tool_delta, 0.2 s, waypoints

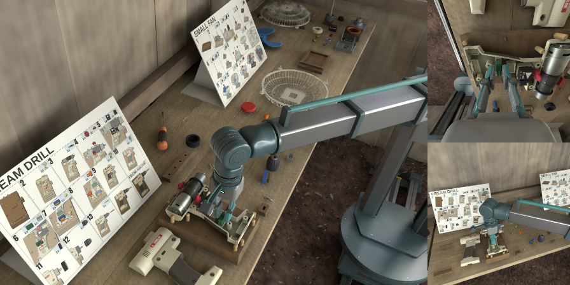R 65 824 643, 0 100 0, -89 0 46, 15. Base. Camera 920, 3 67 74, 100 -5 0

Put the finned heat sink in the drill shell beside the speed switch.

R487498484500500501521 B500500500
